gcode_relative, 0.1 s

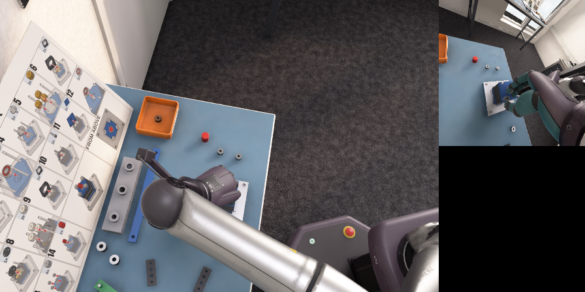R 493 -233 120, 1 0 -100, -90 -43 -1, 17, tips 15 31 125, 24 63 126, 6 62 125, -10 42 58, -22 41 53. Base. Camera 584 14 925, -15 -40 -91, -97 24 6

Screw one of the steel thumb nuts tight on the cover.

G91 G1 X-1.0 Y0.3 Z0.8 A-0.4 B0.3 C12.7 S16.9
M100 (ring) 0.1 0.7 -1.3
